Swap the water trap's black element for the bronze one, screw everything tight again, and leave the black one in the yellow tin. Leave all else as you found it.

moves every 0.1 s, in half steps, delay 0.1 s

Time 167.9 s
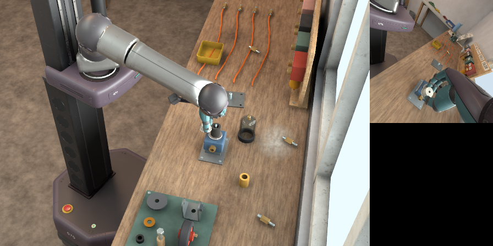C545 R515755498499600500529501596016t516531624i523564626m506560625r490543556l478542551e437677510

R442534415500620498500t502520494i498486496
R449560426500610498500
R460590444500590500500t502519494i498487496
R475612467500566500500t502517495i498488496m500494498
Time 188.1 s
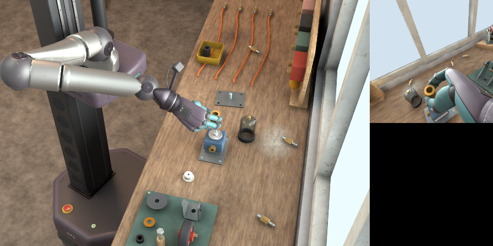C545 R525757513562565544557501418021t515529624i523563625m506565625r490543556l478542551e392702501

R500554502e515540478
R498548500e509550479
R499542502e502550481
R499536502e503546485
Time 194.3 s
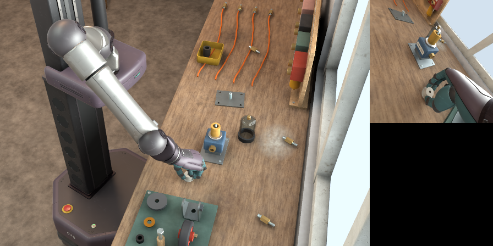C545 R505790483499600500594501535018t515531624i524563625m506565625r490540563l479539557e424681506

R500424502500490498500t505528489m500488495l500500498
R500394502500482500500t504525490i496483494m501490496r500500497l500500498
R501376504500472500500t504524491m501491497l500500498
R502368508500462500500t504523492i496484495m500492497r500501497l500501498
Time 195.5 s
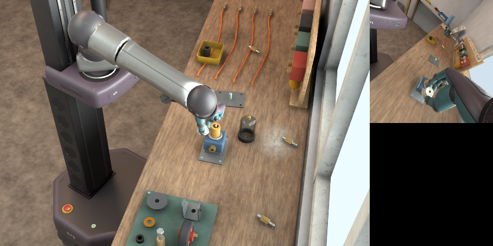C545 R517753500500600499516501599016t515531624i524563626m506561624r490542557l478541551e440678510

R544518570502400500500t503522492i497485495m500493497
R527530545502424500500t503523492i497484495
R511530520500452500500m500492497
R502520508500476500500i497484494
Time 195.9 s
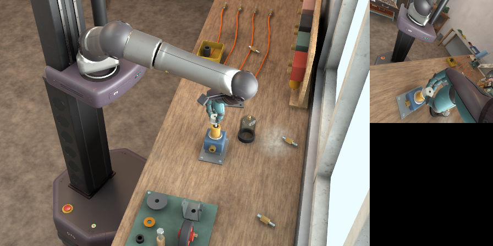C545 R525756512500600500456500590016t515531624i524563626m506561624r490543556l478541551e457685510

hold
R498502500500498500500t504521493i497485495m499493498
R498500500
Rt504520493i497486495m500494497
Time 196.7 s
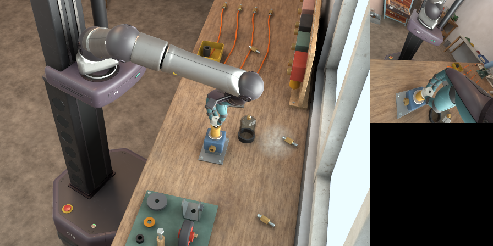C545 R526759513500600500446500584016t515531624i524563626m506561624r490543556l478541551e460687510

R500518500t502514496i497489496m500498499
R498510500m500497499
Rt503515496i498488496
Rt503519494i498487496m500496499
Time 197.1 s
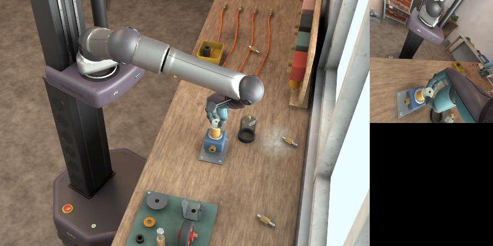C545 R526762513500600500447500584017t515530624i524563625m506561624r490543556l478541551e461689509

Rt504523492i498486495m500494498
Rt504525491i497484495
R498502499500510500500t504524491i497485495
R496502499500530500500
R493502498500562498500t504522492i497486495m500495498
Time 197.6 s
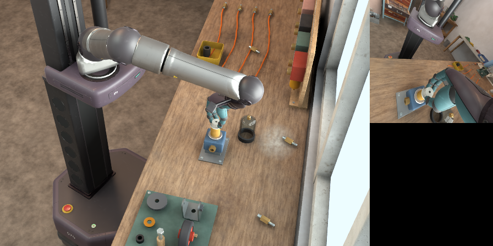C545 R526762513500600500449500586016t515531624i524563626m506561624r490543556l478541551e461689509

R494502499498600499500
R494502499498628499500t504521493m500496498
R494502499500642500500t504520493i498487496m500496499
R494502499502648500500
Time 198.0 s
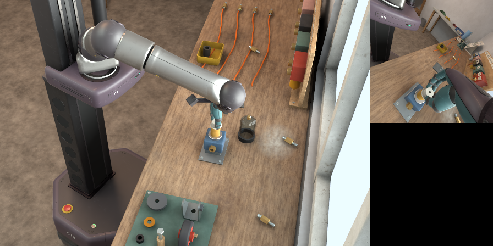C545 R526762513500600499503501600016t514530624i523562625m506561624r490543556l478541551e451683509

R494502501502648500500
R492502502500648500500
R493502504500648500500
R493502504500644500500t505519494m500497499
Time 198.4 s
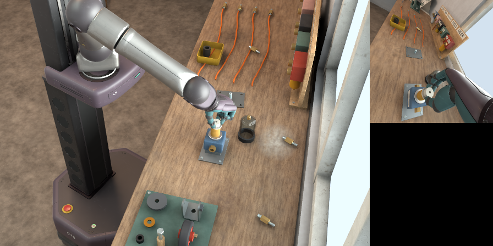C545 R526762513499600500584501554016t513530624i524562626m506561624r490543556l478541551e434665522

R493502504500636500500
R495502505500620500500i498488496
R495502505498598500500
R495502505500580500500t506519494m500496499
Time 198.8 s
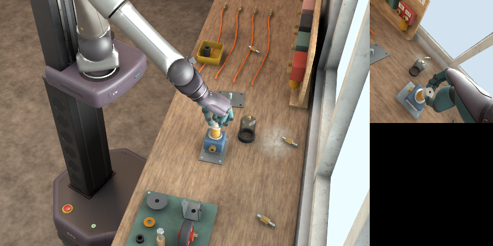C545 R525762513499600500599501484017t513530624i524562626m506561624r490543556l478541551e437654543

R495502505500568500500e543478592
R495502505500558500500
R498502507500552500500i498486495
R498502507500550500500e543496576
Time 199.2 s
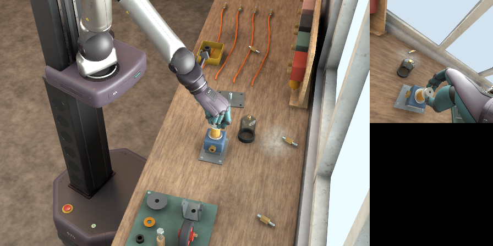C545 R525762513500600500588500453017t514531624i524563626m506561624r490543556l478541551e442651555

R498502507500550502500
R498502507500552502500e542504570
R498502507500554502500
R499502506500560500500e542512562
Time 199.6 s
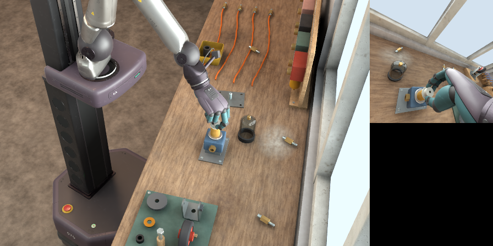C545 R525762513500600500571501429017t514531624i525562626m506562625r490543556l478541551e449651567

R499502506500576500500
R499502506500590500500
R501502504500610500500
R501502504500628500500
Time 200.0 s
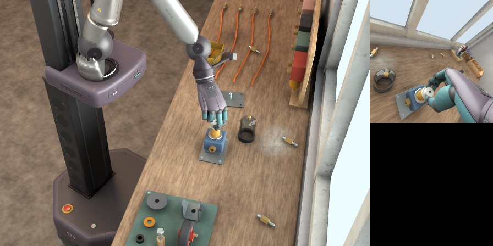C545 R525762513500600500525500403016t514531624i525562626m506562624r490543556l478541551e460655581

R501500504500640500500t507519494i497486495
R501500504502646500500
R503500503502648500500
R502500501502648500500
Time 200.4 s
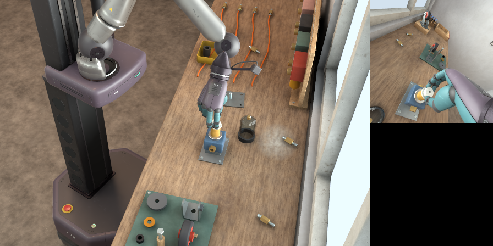C545 R525762513500600500455500411016t515531624i524563626m506561624r490543556l478541551e474663587

R502500501502648500500e597582452
R500502500502646500500
R500500500502624500500
R500500498502594500500
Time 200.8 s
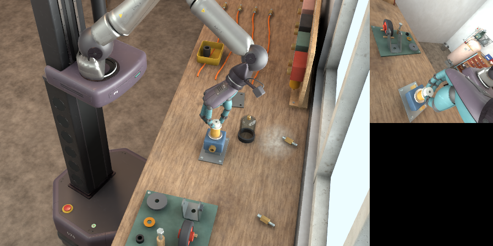C545 R525762513500600500403500476016t516531624i524563626m506561624r490543556l478541551e491677581

R500500498500556500500
R498500499500528498500
hold
Rt504518494m500497499
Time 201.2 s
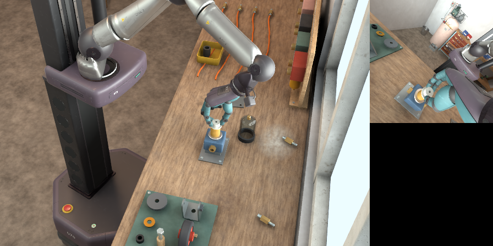C545 R526762513500600499400500509016t516531624i524563626m506561624r490543556l478541551e496682574

hold
Rt503515495i497488496m500498500
Rt502507499i499495499m500499500
R498498499500498500500t500499500i500501500m500501500
R498498499500490500500t500497500i501503500m500503500
R498498499500480500500t501496500i500505500m500505500
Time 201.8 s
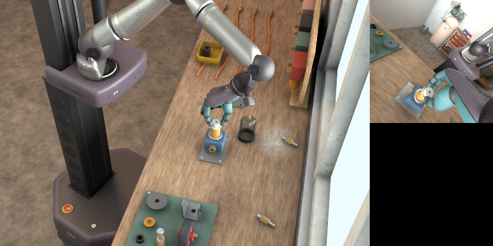C545 R526762513500600500400500508020t515529624i524565626m506562625r490543556l478541551e496682574

R498498500500460500500t500493499i500507499m500508500r500500503l500499502
R498498500500438500500t500495500i499505500m500507501r500499504l501498505
R499498502500408500500r500498507l500499504
R496498501500382500500l500499502
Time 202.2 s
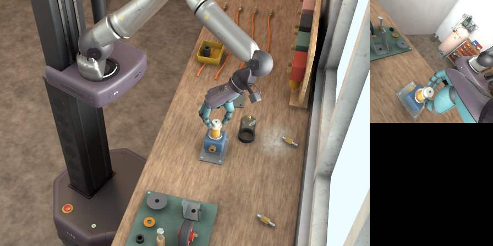C545 R526762513500600500401500483033t515523624i524571625m506570625r490542559l479540554e494680577

R496498501500362500500t500501500i500499500r500500503l500500502
R496498501500354500500r500500502
R496498501500352500500r500500502
R496498501498352500500l500500502
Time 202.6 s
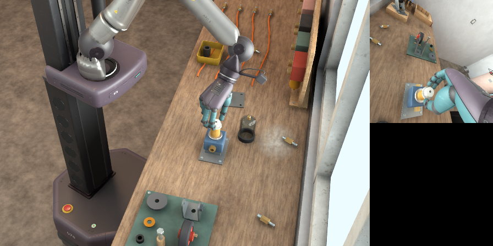C545 R526762513500600501442501418032t515523624i524570626m506571626r490541564l478540557e482669586

R496498501498354499500r500500502
R497500503500358498500r500499501
R496500501500374498500l501500501
R496498501500392498500
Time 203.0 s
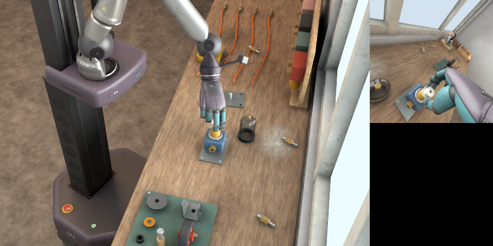C545 R525762513499600501524501403032t515523624i524570626m506571626r490540566l478540558e463656583

R496498499500410498500
R496496499500428498500e448484428
R495496497500440498500
R498496499500448498500e460494438
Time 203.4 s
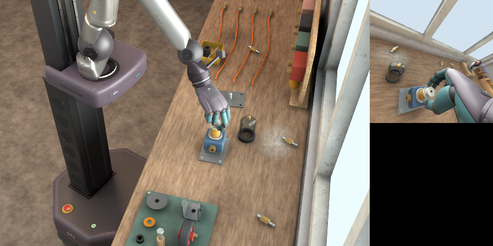C545 R525763514499600501569501428032t515523624i524570626m506571626r490540566l479540559e451652570

R498498499500452498500
R498498499500452500500
R498498499500450500500e460506427
R498498499500448500500
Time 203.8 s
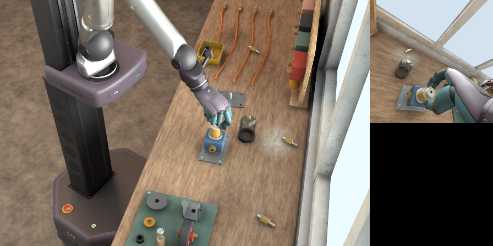C545 R525763514499600500587501450032t515523624i524570626m506571626r490540566l479540559e445651559

R498498499500440498500e463514425
R498498499500428500500
R498496499500410498500
R498496499500390498500
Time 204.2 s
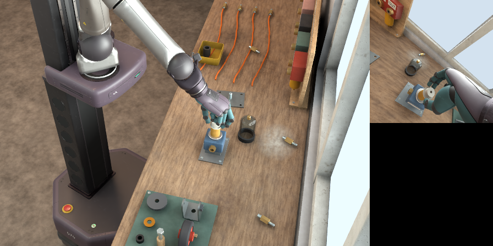C545 R525762514498600500600502492032t515523624i524570626m506571626r490540566l479540559e437654542

R498498499501372498500
R497498497502360500500e508578374
R497500497500354500500
R498502499500352500500
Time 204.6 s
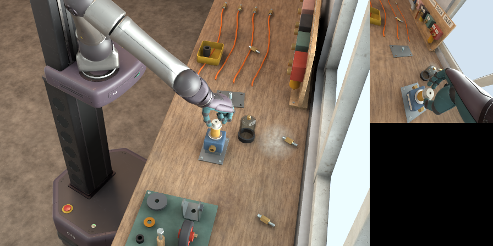C545 R525762513500600500576500564032t515523624i524570626m506571626r490540566l479540559e436666521

R498502500500352500500
R498504500499352502500
R498502500499352502500
R498502500497352503500
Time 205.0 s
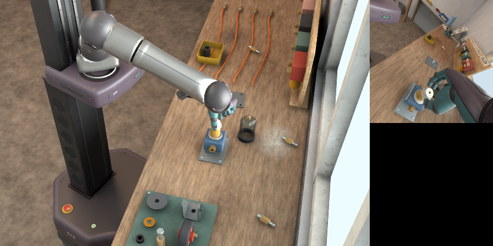C545 R526762513502600500511500599032t515523624i524570626m506571626r490540566l479540559e445678511

R498502500497362503500
R499502502497390503500
R499500502497424505500
R499500502497458505500
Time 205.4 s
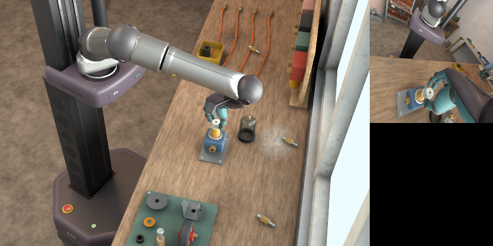C545 R526762513501600500436500577032t515523624i524570626m506571626r490540566l479540559e462688511

R498500500499482502500
hold
hold
hold
Rt500509500i500494500m500494500
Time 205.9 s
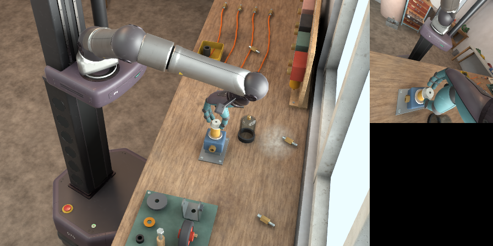C545 R525762513500600500430500572032t515523624i524570626m506571626r490540566l479540559e464688511

R498500500498502500500
R498500500500506500500t500504500i500494500m500494500
R498500500500512500500t499500500m500499500
R498500500500526500500t501512496i499494498m500493497r500501499
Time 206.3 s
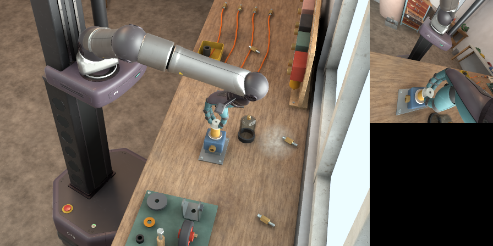C545 R526762513500600500432500573022t515528625i524564626m506566626r490540566l479540559e464688511

R498500500500546500500t503526491i498488496m500487495r500500497l500500498
R498500500500580498500t504530488i498487495m499485493
R496498499500610498500t503524492i498490497m499487495r500500497l501500497
R496498499500630498500t503526490i498489496m499486494r500500497
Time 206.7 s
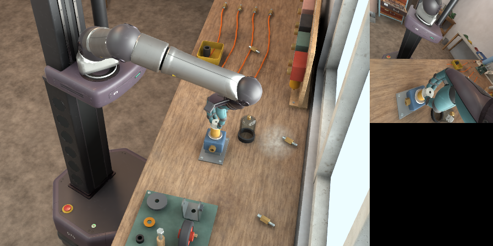C545 R526762513500600500458500591019t515530624i524563625m506566626r490540563l479540557e460687510

R496498501500638500500t504529488i498487495m500484493r500500497l501501498
R496498501500640500500t506532486i498485495m500483492r500500497l500500498
R496498501500642500500r500500497l500500498
R494498501500642498500l500500498
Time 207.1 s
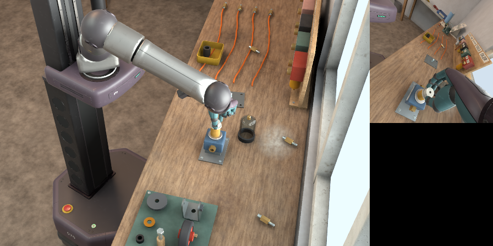C545 R526762513499600500536501593019t514531624i524562625m506566626r490540560l479540554e445677512

R495498503500640498500t506531487i497486495r500501498l500501498
R495498503500638498500t506529488i498487495m499484492r500501498l500501498
R495498503500634500500t505527489
R497498503498622500500t505526490i498488496m500485493r499501499l500501499
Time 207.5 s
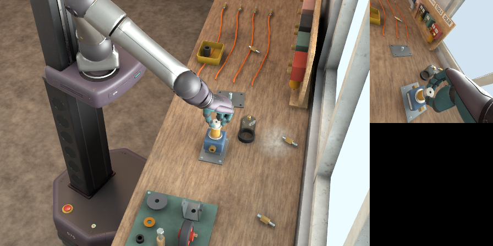C545 R525762513500600500593500537018t514531624i524563625m505566626r490541557l479541552e434663525

R497500505498608500500l500501499
R497498505498590500500r499501499
R497498505500572500500r500502499
R497498505500560500500e539484583
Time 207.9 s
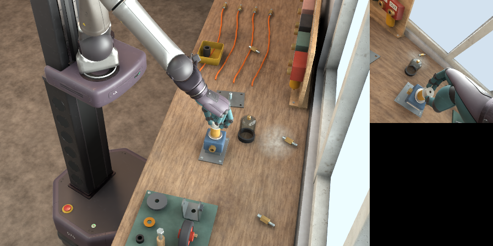C545 R525763513499600500597501475018t514531624i524563625m505566626r490542556l478542551e438653545

R497498505500554500500
R497498505498550500500e539494577
R499498504498548500500
R499498504500548502500e540502572
